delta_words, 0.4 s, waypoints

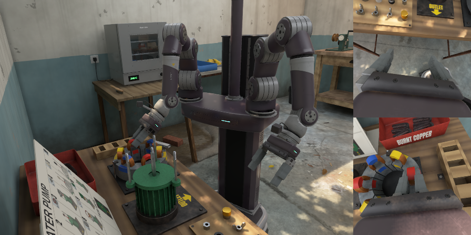R -190 439 920, -66 65 -38, -50 1 87, 18. L 255 456 690, -60 75 -27, -40 2 92, 94. Base. Camera 532, -2 35 94, 100 5 0

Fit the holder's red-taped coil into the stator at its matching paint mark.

R down 5 away 1 tipaway 0 close 18 L right 1 tipaway 0 B500500500
